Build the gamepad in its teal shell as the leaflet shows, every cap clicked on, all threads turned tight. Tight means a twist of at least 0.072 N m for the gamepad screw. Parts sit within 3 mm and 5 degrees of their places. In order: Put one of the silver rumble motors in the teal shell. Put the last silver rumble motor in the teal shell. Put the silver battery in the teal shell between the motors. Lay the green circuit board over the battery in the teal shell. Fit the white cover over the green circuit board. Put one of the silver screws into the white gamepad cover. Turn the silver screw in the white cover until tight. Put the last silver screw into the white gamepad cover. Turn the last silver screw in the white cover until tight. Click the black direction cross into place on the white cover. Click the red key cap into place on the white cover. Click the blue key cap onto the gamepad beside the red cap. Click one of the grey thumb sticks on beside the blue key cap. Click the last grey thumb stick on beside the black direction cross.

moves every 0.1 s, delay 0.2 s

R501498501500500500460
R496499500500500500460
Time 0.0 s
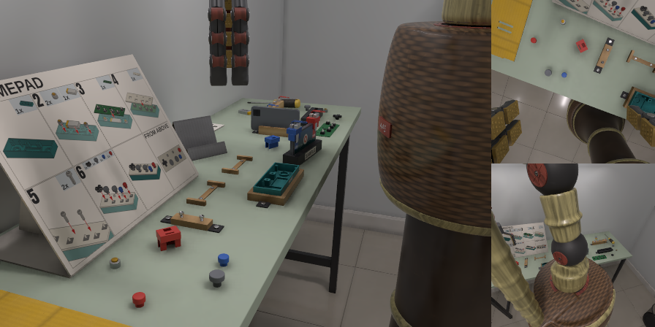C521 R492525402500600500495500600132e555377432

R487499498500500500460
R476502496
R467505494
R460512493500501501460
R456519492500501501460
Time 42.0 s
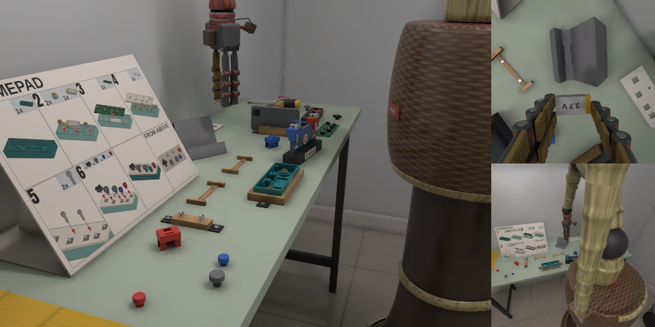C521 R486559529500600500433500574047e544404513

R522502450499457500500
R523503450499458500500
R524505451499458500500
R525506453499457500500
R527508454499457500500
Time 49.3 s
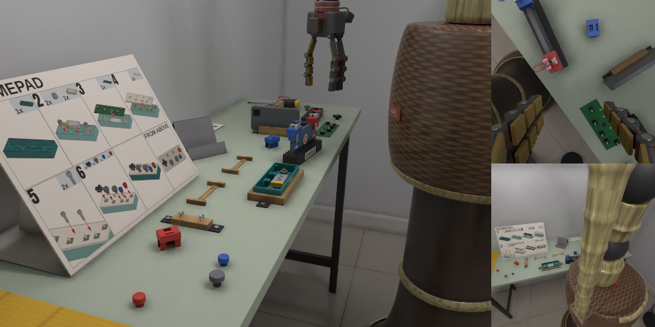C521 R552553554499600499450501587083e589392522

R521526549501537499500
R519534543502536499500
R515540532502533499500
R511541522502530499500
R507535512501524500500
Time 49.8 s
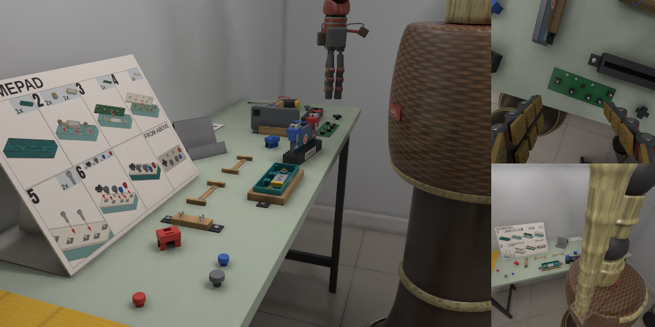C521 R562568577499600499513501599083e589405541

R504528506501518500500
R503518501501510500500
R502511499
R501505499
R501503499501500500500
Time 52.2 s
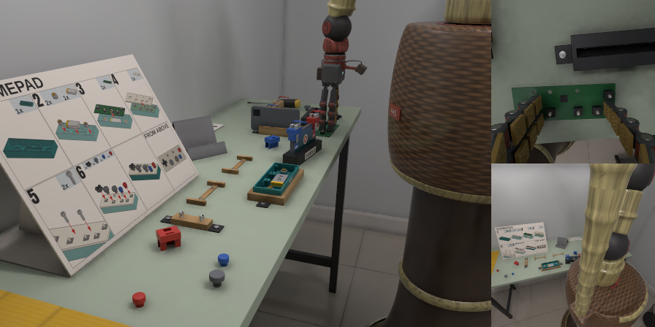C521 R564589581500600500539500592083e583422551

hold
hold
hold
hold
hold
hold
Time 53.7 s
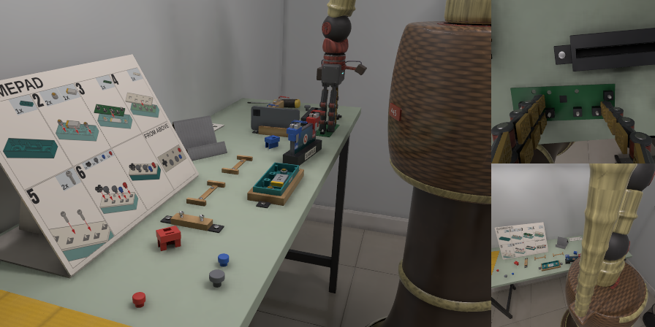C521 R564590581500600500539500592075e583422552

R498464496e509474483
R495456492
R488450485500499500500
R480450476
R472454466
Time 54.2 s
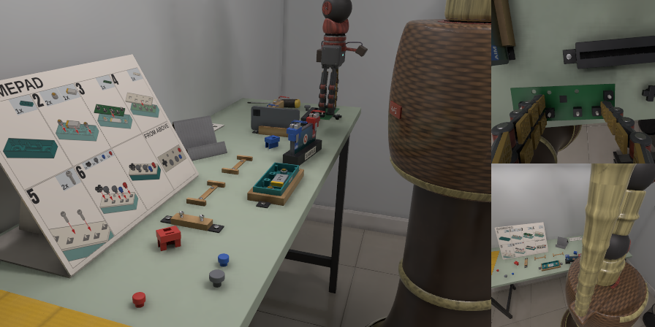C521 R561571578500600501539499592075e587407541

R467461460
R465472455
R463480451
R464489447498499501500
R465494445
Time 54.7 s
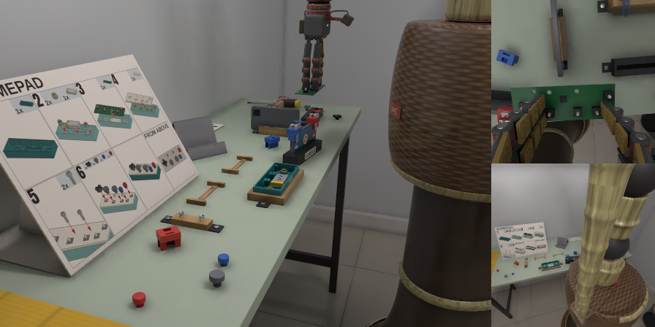C521 R543553557500600502539498592075e584394523

R469498442
R471499440499499500500
R475499438
R478499437
R482499436
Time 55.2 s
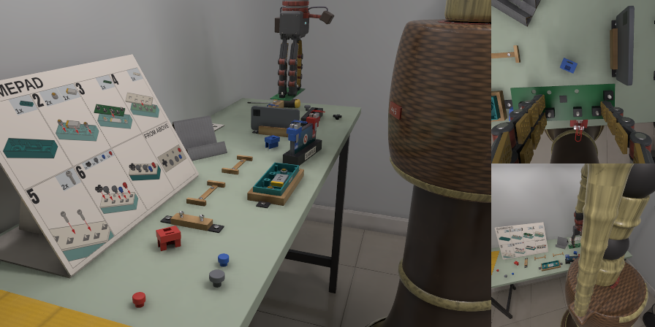C521 R526552527501600502537498593075e576393508

R485500436
R488502436498499501500
R490507436
R492516439
R494526444
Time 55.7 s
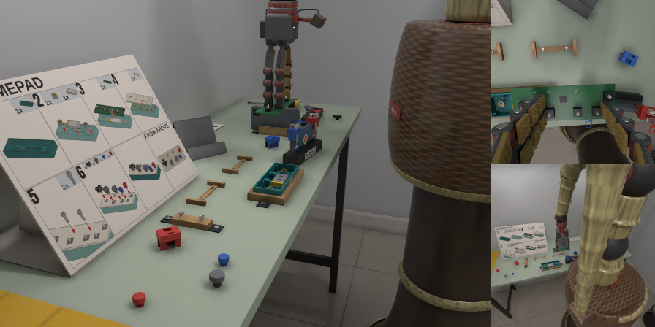C521 R517553494500600501537499593075e570394492

R497536455499499500500
R498539467
R500537481
R501530492
R501520498
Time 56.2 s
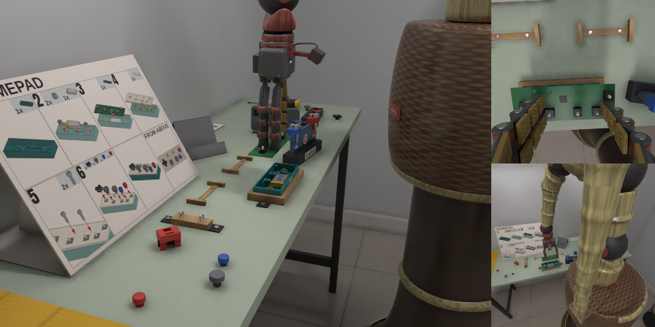C521 R514571472500600502536498593075e559407479

R501511500
R502505501
R502503501
hold
hold
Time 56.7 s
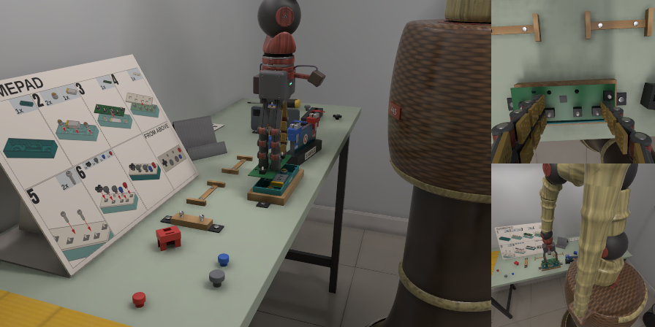C521 R514578472500600501536500593075e555413479

hold
hold
hold
R501499502
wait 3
R506501500499500502500
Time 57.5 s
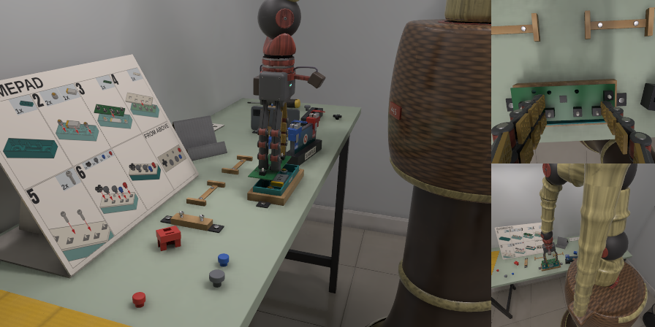C521 R514578472500600501536500593075e555413479

R510504499499499504500
R511506498499499505500
R508505498500500504500
R505505500500500502500
R501504501
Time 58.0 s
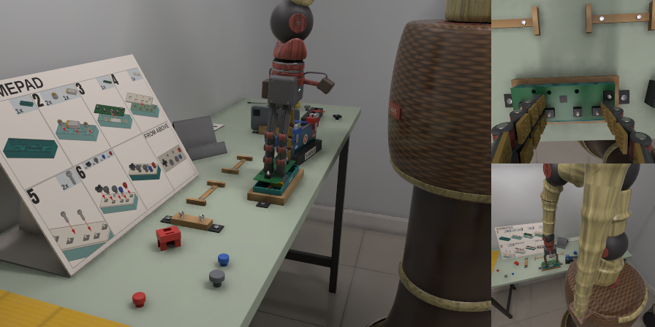C521 R518581471494600500535502594075e557414478

R500503502
R501501502
R502499501
R503498501
hold
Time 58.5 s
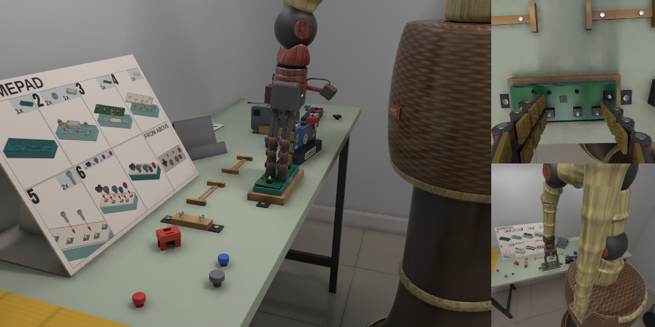C521 R518583471494600500535502594075e556415478

R501499501500500499500
R500501501500500497500
R499501501500500496500
R499501501500500496500
R500500501500500497500
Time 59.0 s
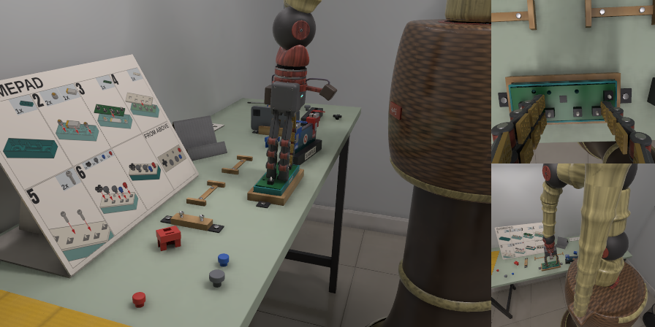C521 R518584471497600500535501594075e555416478

R501500501
R501500501
hold
hold
R501500500500500500510
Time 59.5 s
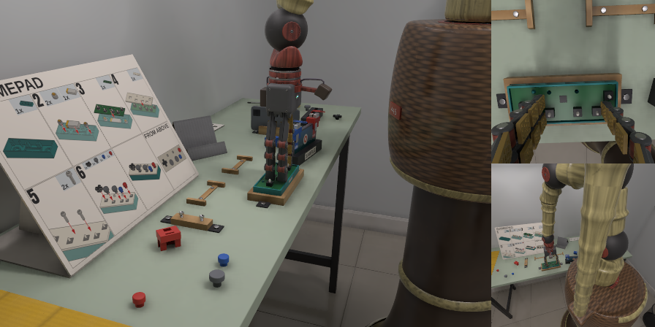C521 R518584471500600500535500594075e554417478

R501500500500500500506
hold
R501500501
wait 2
R501494501
R501485501500501500500
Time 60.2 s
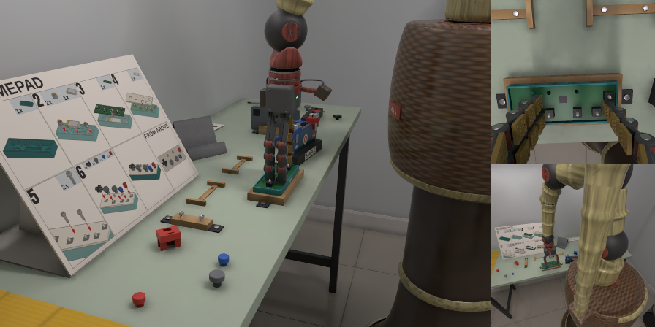C521 R517584471500600500535500594081e553417478

R496475505501505500500
R490468511501510500500
R480467521500515500485
R471470531500519500500
R463475538500522500500
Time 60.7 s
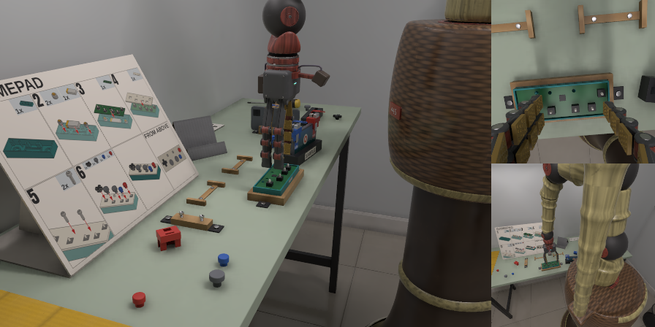C521 R515574474500600500544500590081e557408482

R461480542500523500500
R461484545500523500500
R463487547501522500500
R465490549501522500500
R467493551501522500500
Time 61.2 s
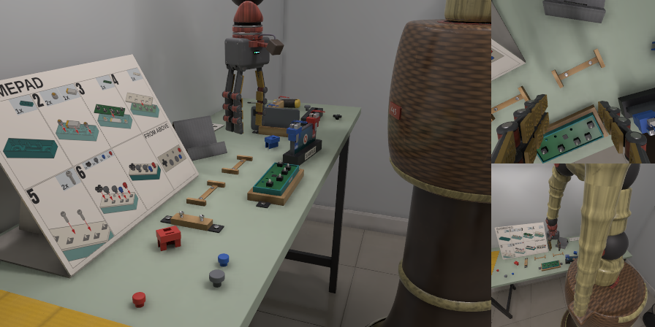C521 R495563495500600499576500565066e553407495

R470496553501522501500
R473498555501522501500
R477500556501523501500
R480503557501523500500
R483506558501522500500
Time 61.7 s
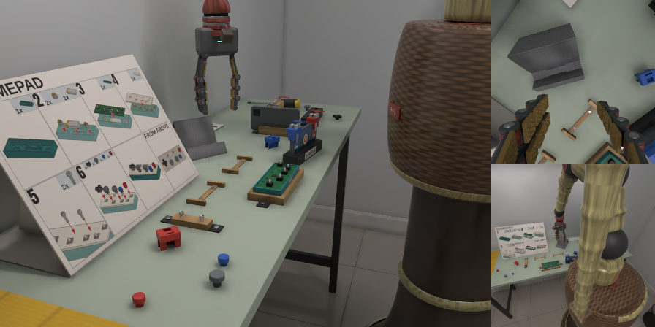C521 R479561524501600499596500530066e546413510

R485508558501522501500
R488511557501522501500
R491515556502522501500
R493519552502521500500
R495523544501519500500
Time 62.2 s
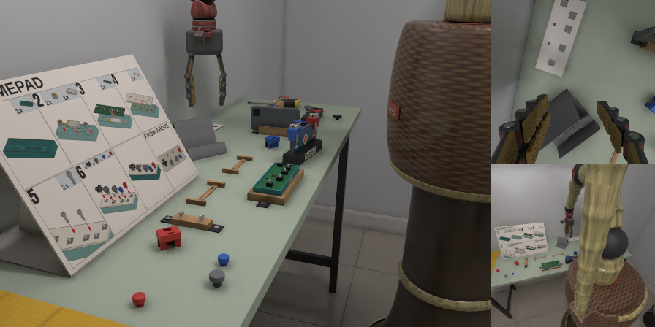C521 R471566555501600499599499488066e541425527

R497524532501516501500
R499524519501513501500
R500519508501508501500
R501513501
R500506499
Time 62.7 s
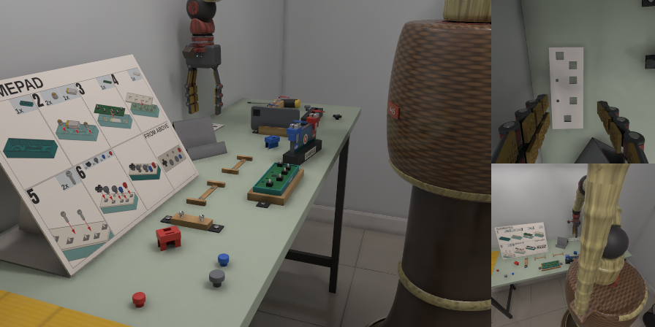C521 R469578574501600499591499459066e538439537

R500503499501500501500
R501501499
hold
hold
hold
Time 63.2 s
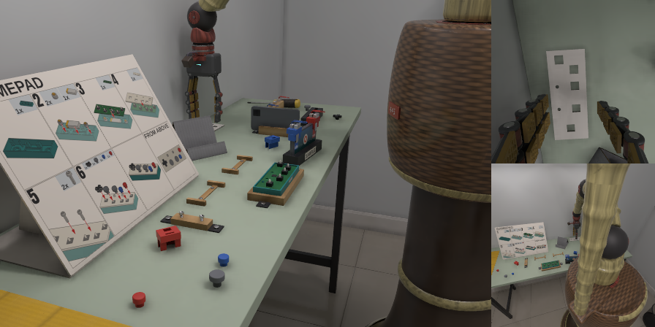C521 R469582574500600500591500458066e537441537

hold
R501498498
R502498497
R502498497
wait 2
R500503502
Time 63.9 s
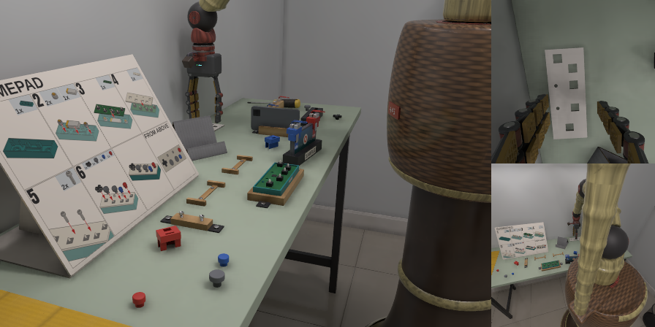C521 R469582573500600500591500458066e537441537

R499509504500499500500
R500512505
R500511504500499500500
R501508502
R501505500
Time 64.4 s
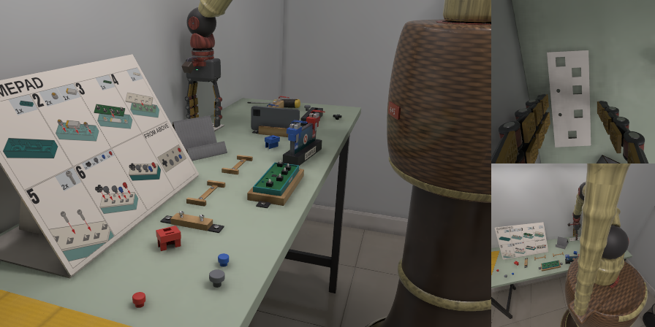C521 R469587575501600500591499459066e536446538

R501503499
R502503499
R501501499
R501500499
hold
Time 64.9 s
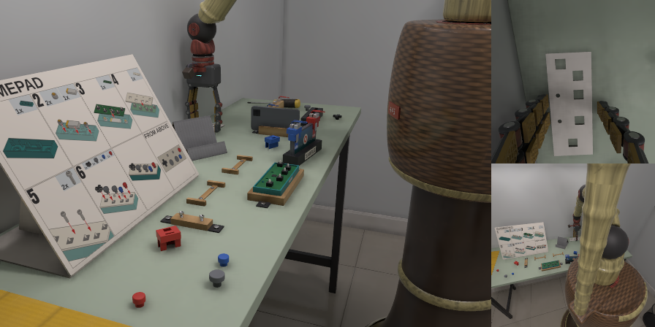C521 R469590576501600500591499459066e536448539

R502498499500500500488
hold
R501498499
hold
hold
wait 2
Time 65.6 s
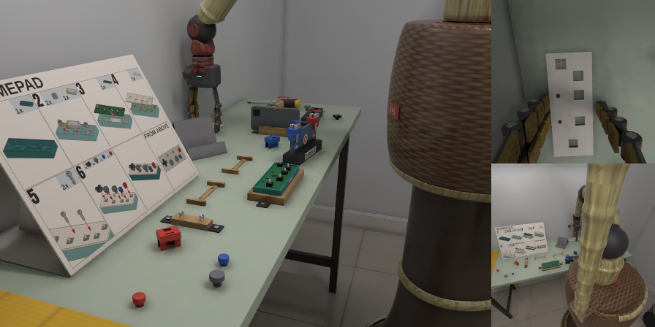C521 R468590576500600500591500459058e536448539

hold
R502489499500500500495
R502477499
R501463498
R503455495
R505446490500499500500
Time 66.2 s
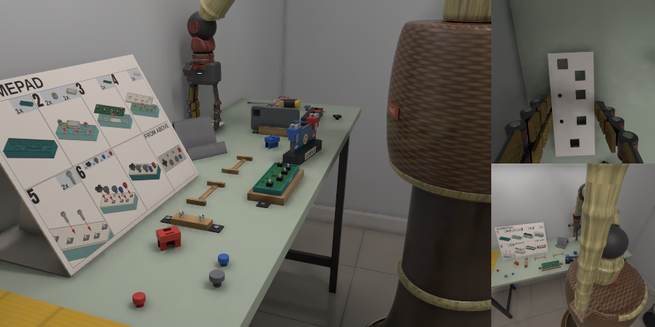C521 R469584576500600500591500459058e537441538

R507441484
R510440477
R514443470
R516447464500499499500
R518452459
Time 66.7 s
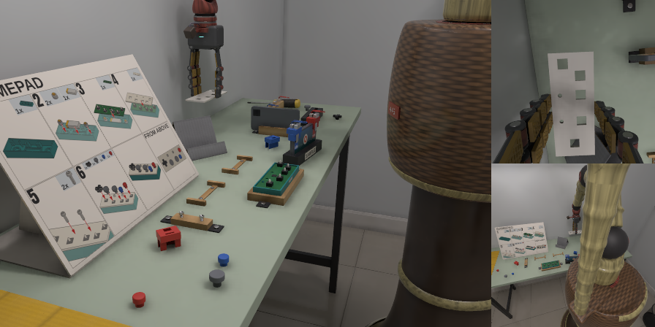C521 R472557568499600501592501460058e546416529

R521458454
R523462451
R525469447499499499500
R525474444
R526482442
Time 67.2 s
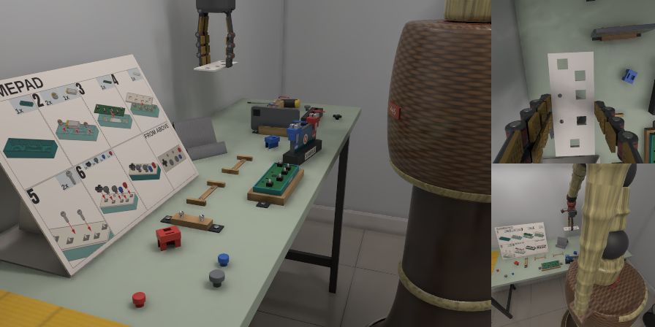C521 R482535545499600501592501461058e559395514

R526488442499499499500
R527495441
R527500441
R527508442
R527514443499499499500
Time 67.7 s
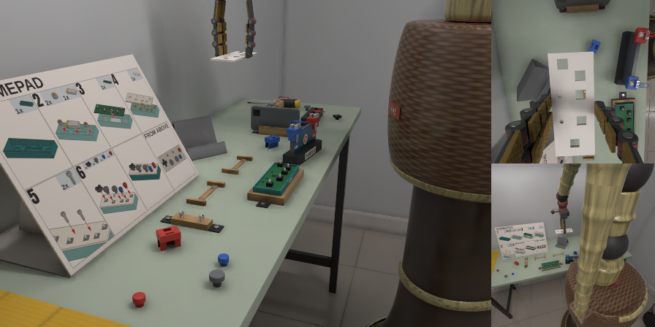C521 R495528514500600501593501462058e570385499

R526523446
R524529449
R522537453
R520542458499499500500
R518549464
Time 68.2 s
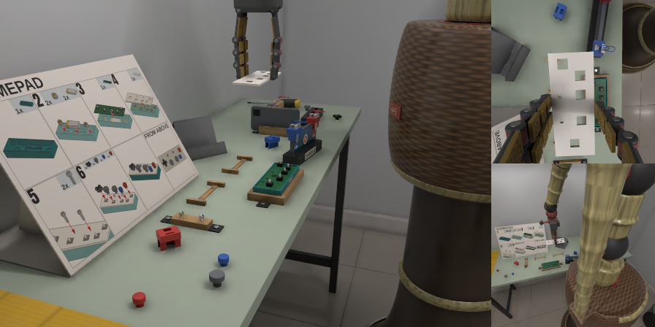C521 R507540485501600501593500463058e569388487

R515552470
R511551478
R508548486499499501500
R505540493
R503531498
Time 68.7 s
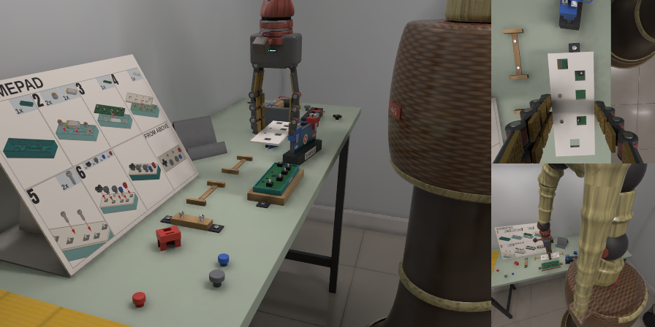C521 R514566469501600501593499464058e557405477

R501519500
R502511501
R500504500
R501502500
hold
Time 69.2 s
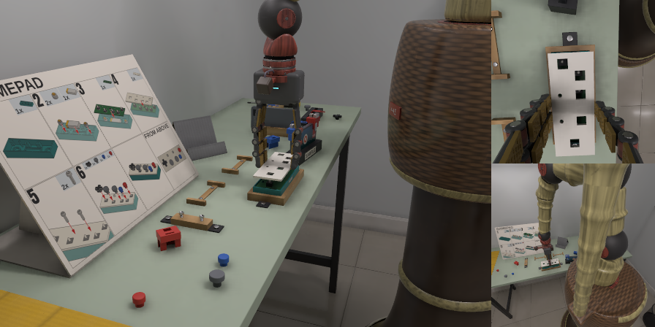C521 R515579468501600501594499465058e553413475

R501500501
hold
hold
hold
hold
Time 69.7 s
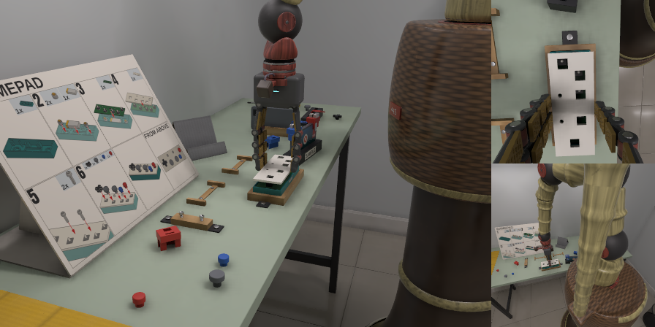C521 R515580467501600501594500465058e552413475

R501498502
R501498503
hold
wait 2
R501501502
R501502503
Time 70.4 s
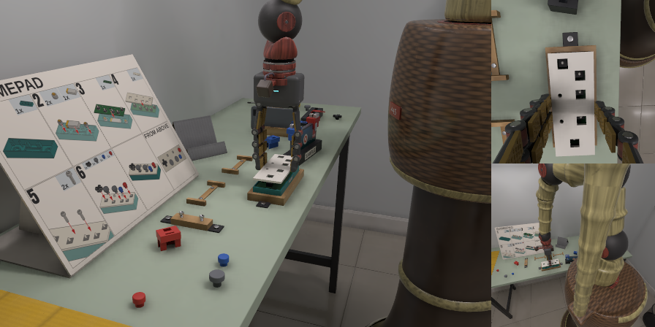C521 R515579468501600501594500465058e552413476

R501503502
R500502501
R501502501
R501502501
R501502501
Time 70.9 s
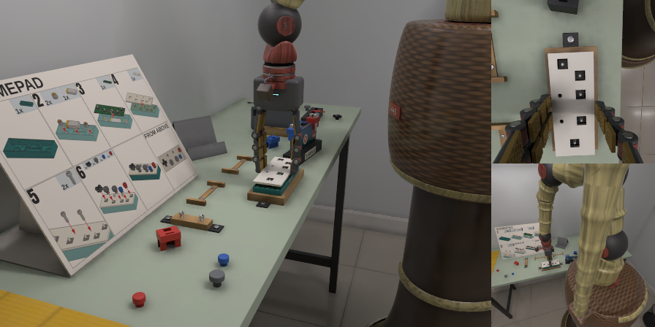C521 R515582468501600501594499465058e551415476

R500502501
R500501501
R501501501
hold
hold
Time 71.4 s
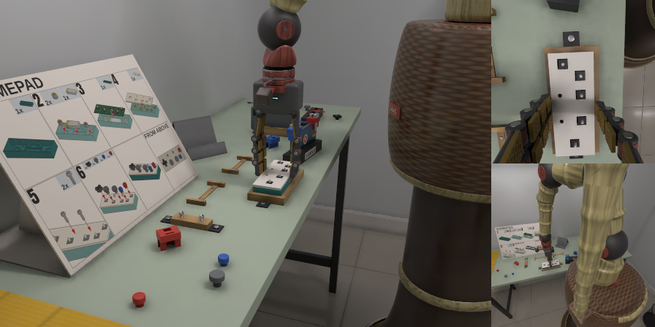C521 R514583468501600500594500465058e550416476

hold
hold
R502499501
hold
R502499501500500500510
R501499501500500500508
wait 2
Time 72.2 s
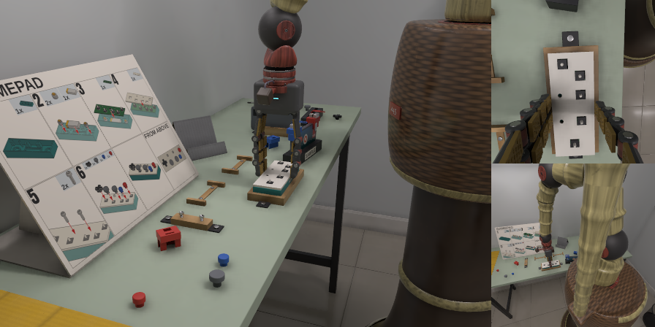C521 R515583468500600500593500464058e551416476

hold
hold
R501497501
R501489500500499500500
R500481499500496500500
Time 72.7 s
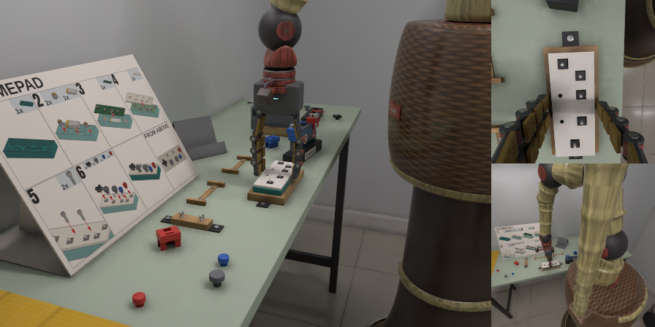C521 R515583468501600500594500465066e550416476

R493478493500485501500
R487482485500473500460
R480486476500463500460
R475490471500458500460
R473493469500455500500
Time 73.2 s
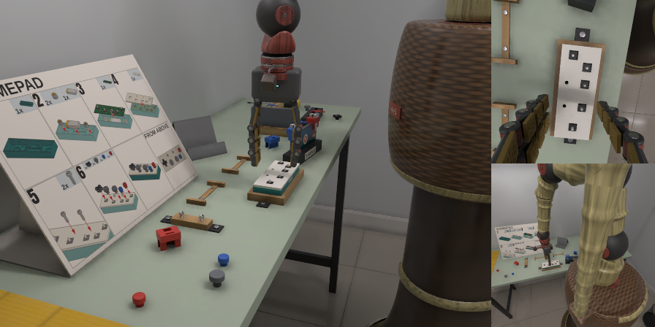C521 R511575464500600501600500492066e553411473

R473495469499455500460
R474497469499455500462
R474498468499454500500
R474498468499454500500
R473498468499454500500
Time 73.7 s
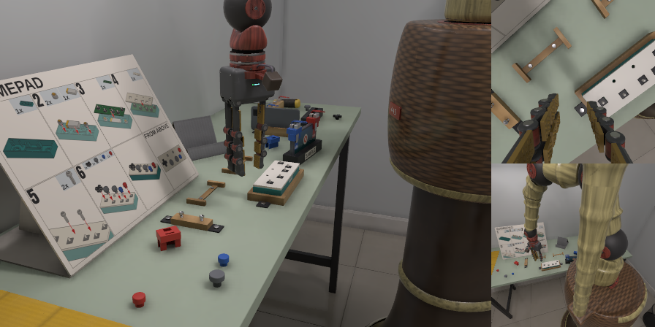C521 R496573447500600501574499568030e548415464

R472499468499454500500
R473500469499455501500
R476502472499458501500
R480504476499463500500
R485507482499470500500
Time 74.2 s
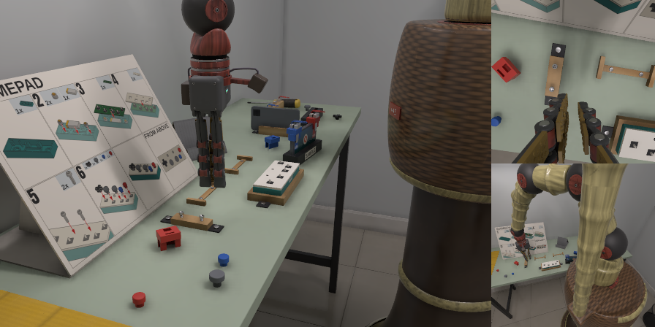C521 R481574430500600501499499600014e542424455

R490508488499477501500
R496508495499487501500
R499506499
R501504501
R501502501
